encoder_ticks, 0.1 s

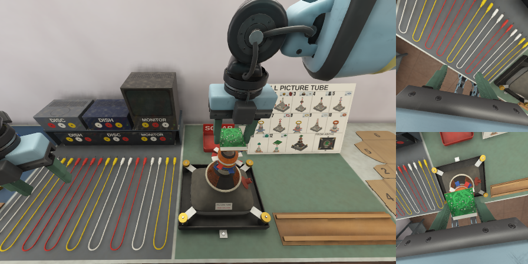R joints 148 26 -104 106 -63 83 75, 435 -79 303, 0 0 -100, 1 -100 0, 57. L joints 123 77 -84 131 -81 98 -103, 363 339 232, 0 0 -100, 38 -92 1, 67. Torso joints 406. Base. Head 0 44. Camera 193 -1 556, 72 0 -70, -1 -100 0
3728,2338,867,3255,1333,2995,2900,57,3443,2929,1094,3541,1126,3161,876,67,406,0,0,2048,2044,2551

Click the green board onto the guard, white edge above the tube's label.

3718,2337,859,3260,1322,2984,2902,45,3444,2926,1095,3537,1127,3163,874,67,405,0,0,2048,2044,2551
